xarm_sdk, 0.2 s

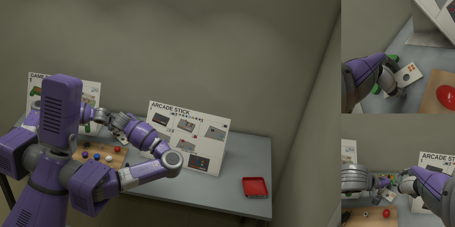R 512 -34 184, 8 44 -90, 99 -11 4, 0, tips 32 78 94, 29 110 121, 5 40 64, -10 37 59. L 601 40 15, 1 -1 -100, -93 36 -1, 54, tips 15 -11 125, 24 -80 126, 6 -80 126, -10 -43 55. Base. Camera -601 -822 1400, 70 33 -64, 46 -89 4
right.set_servo_cartesian([512.2, -33.9, 183.8, 177.5, -26.3, 84.9])
right.set_gripper_position(0)
right.move_thumb(32.5, 78.2, 94.5)
right.move_index(28.9, 109.9, 121.1)
right.move_middle(5.2, 40.3, 63.8)
right.move_ring(-9.6, 37.2, 59.2)
left.set_servo_cartesian([601.2, 40.5, 14.8, -179.5, -0.3, -110.8])
left.set_gripper_position(476)
left.move_thumb(14.5, -11.1, 124.7)
left.move_index(23.8, -79.9, 125.8)
left.move_middle(5.7, -79.8, 125.6)
left.move_ring(-9.8, -42.8, 55.5)
base.move(0.0, 0.0, 0.0)

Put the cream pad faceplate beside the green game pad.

right.set_servo_cartesian([512.4, -33.9, 183.6, 177.5, -26.3, 84.9])
right.move_thumb(32.4, 78.3, 94.4)
right.move_index(28.7, 110.2, 121.8)
right.move_middle(5.2, 40.3, 63.7)
right.move_ring(-9.5, 37.3, 59.1)
left.set_servo_cartesian([600.6, 40.8, 15.8, -179.5, -0.3, -110.8])
left.set_gripper_position(516)
left.move_thumb(14.6, -7.0, 124.7)
left.move_index(23.8, -83.4, 125.8)
left.move_middle(5.8, -83.3, 125.6)
left.move_ring(-9.8, -41.9, 55.9)
